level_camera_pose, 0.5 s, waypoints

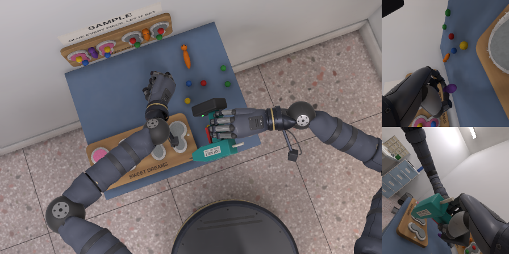R 70 1220 165, -72 70 4, -68 -69 -25, 22, tips 15 26 125, 20 64 125, 4 63 125, -12 62 122, -29 60 109. L -122 1336 334, -55 64 54, -70 0 -71, 5, tips 18 -32 106, 19 -60 109, 6 -44 64, -10 -42 57, -22 -41 52. Base. Camera 2164, 0 99 14, 100 0 0
R517805291428570504432431475022t500500500i500500500m500500500r500500500l500500500 L470834334445564554430500429005t500500500i500500500m500500500r500500500l500500500 B500500500

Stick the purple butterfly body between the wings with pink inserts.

R515805293428569505432431475007t499534487i501484495m500492497r501497499l501499500 L455834310447564555428500430000t501492496i501509495m500499499r499499499l501500500
